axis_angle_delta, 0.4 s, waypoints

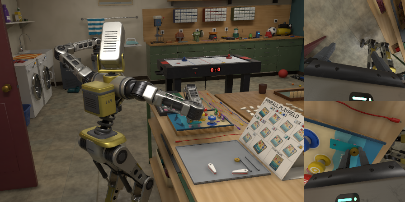R 408 -300 89, 0 0 -100, -98 19 0, 26. L 294 448 359, 0 0 -100, 0 -100 0, 110. Base. Camera -912 -1145 748, 71 63 -32, 65 -76 -3

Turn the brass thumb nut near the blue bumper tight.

right position: 0.0 0.0 0.1; rotation: 0.00 0.00 1.00 40.5; gripper: 4.1
left position: 0.0 0.0 0.0
base: 0.0 0.0 0.0
